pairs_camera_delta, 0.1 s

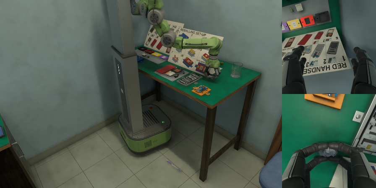R 502 -116 1506, 8 84 54, -80 -27 54, 0, tips 18 -8 131, 18 5 132, -18 4 132, -18 -9 132. L 102 -748 2059, 8 84 54, -41 -47 78, 126, tips 18 74 147, 18 -74 147, -18 -74 147, -18 74 147. Base. Camera 1585, -8 -84 -54

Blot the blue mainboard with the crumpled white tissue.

R: position x=-20 y=+3 z=-26 rotation rx=+0.0 ry=-0.1 rz=+0.2 thumb thumb_x=+0 thumb_y=+6 thumb_z=-4 index index_x=+0 index_y=-11 index_z=-7 middle middle_x=+0 middle_y=-11 middle_z=-7 ring ring_x=+0 ring_y=+11 ring_z=-6 | L: position x=+0 y=+0 z=+0 | base forward=+0 left=+0 turn_left=+0.0
